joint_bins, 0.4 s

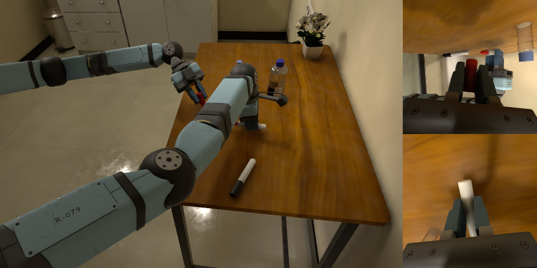R joints 81 -1 -83 30 -112 82 -103, 844 -92 38, 16 -13 -98, -71 -70 -2, 16. L joints 67 21 -63 63 106 -65 105, 761 67 88, 4 -79 -61, 97 -12 21, 19. Torso joints 141. Camera 346 -556 642, 40 60 -69, 80 -59 -5

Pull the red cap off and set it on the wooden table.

125 126 118 128 118 120 128 0 137 121 106 109 117 101 146 1 127
